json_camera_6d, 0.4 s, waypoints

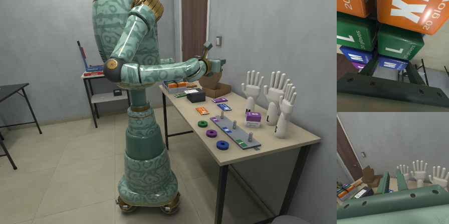R 235 -229 806, 71 -34 62, 70 26 -66, 20. L 3 -293 1672, -8 57 81, -96 16 -21, 72. Base. Camera 525, -5 -90 -43
{"right": {"position": [0.235, -0.229, 0.806], "rotation": [-0.063, -0.904, -0.422, 0.705, 0.259, -0.660], "gripper": 0.020}, "left": {"position": [0.003, -0.293, 1.672], "rotation": [0.255, 0.803, -0.539, -0.963, 0.164, -0.212], "gripper": 0.072}, "base": [0.000, 0.000, 0.000]}

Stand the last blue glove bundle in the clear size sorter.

{"right": {"position": [0.235, -0.229, 0.806], "rotation": [-0.063, -0.904, -0.423, 0.705, 0.260, -0.660], "gripper": 0.020}, "left": {"position": [0.003, -0.291, 1.673], "rotation": [0.254, 0.803, -0.539, -0.964, 0.163, -0.211], "gripper": 0.075}, "base": [0.000, 0.000, 0.000]}
